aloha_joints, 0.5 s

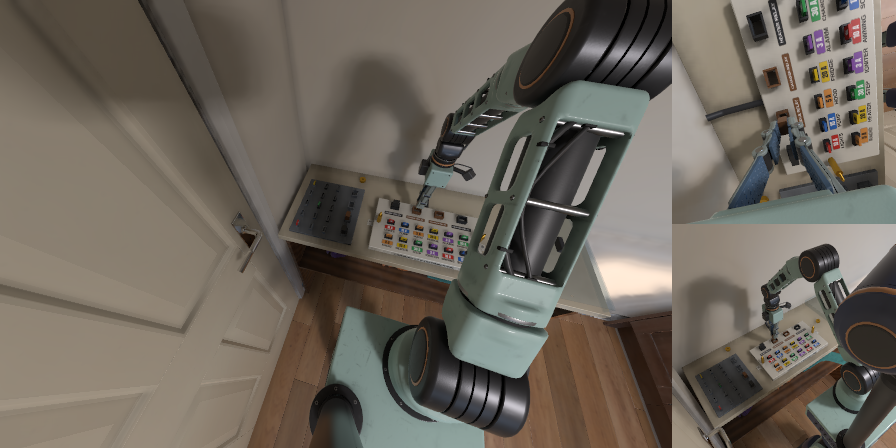R joints 2 40 3 99 -3 41 -88, 540 7 86, -1 0 -100, -100 -3 1, 14. Torso joints 439. Base. Camera -13 155 702, 52 15 -84, 28 -96 0
[0.031, 0.698, 0.059, 1.732, -0.055, 0.719, -1.541, 0.10, 0.439, 0.000, 0.000, 0.000]

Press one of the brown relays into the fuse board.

[0.032, 0.731, 0.060, 1.739, -0.058, 0.673, -1.539, 0.00, 0.439, 0.000, 0.000, 0.000]
